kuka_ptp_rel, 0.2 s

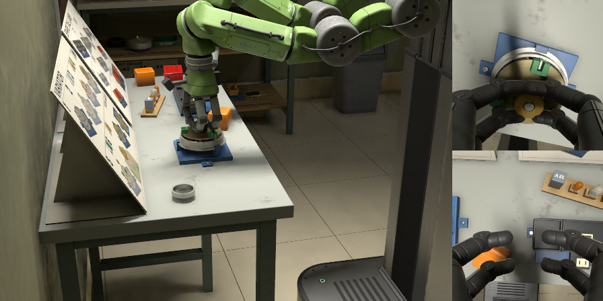R joints -11 -15 57 80 133 127 -129, 534 -117 126, 34 3 -94, 8 -100 0, 30, tips 18 -23 131, 18 23 131, -18 23 131, -18 -23 131. L joints -10 6 50 49 131 133 -114, 558 117 60, 1 1 -100, 25 -97 0, 0, tips 19 2 128, 18 -8 129, -18 -9 129, -18 12 129. Torso joints 762. Base. Camera 748 1464 605, -17 -90 -40, -98 19 -1

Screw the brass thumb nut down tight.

R: GRIP(29.6)
L: PTP_REL {A1 -0.05, A2 -0.63, A3 1.98, A4 -2.02, A5 0.77, A6 -1.29, A7 -13.43}
L: GRIP(0.4)
